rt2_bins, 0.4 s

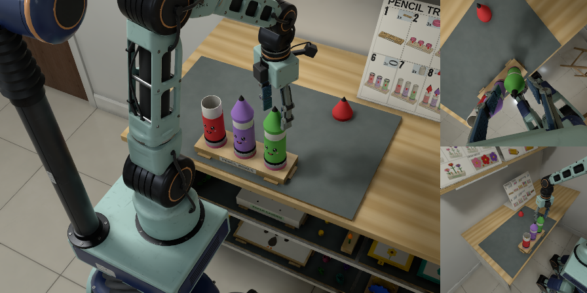R 388 -76 212, 0 0 -100, -50 -87 0, 70. Base. Camera -486 -511 1189, 55 38 -74, 50 -86 -8

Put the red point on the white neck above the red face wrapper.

0 182 110 143 128 129 128 117 128 128 128
